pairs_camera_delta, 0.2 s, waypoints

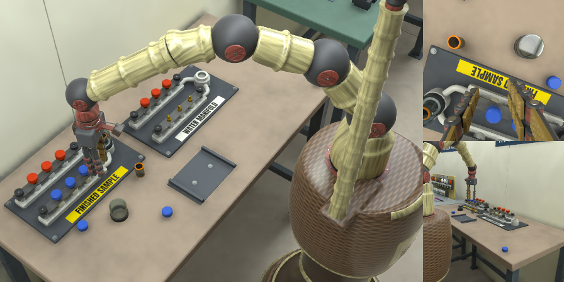R -319 64 1651, 1 65 76, -22 74 -63, 45. Base. Camera 2297, 0 -66 -76

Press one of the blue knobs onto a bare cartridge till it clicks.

position x=-19 y=+46 z=-29 rotation rx=-0.5 ry=+2.3 rz=+3.3 | base forward=+0 left=+0 turn_left=+0.0
